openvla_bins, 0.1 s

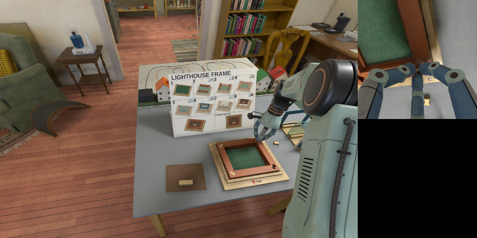R 388 90 745, -11 79 60, 58 -44 68, 8, tips 0 -12 147, 10 6 147, -11 6 147. Base. Camera 659, 0 -69 -72

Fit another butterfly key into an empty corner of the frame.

128 129 129 128 128 128 0 128 129 128 127 128 128 129 127 128 128 128 128
